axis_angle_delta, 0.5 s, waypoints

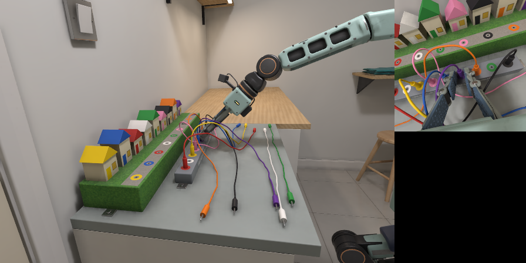R 698 -60 59, 71 1 -71, -1 -100 -1, 21. Base. Camera 559 659 303, 21 -93 -31, -98 -21 -5

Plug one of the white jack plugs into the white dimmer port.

position: -7.0 1.0 6.8; rotation: 0.57 0.60 -0.57 16.9
base: 0.0 0.0 0.0
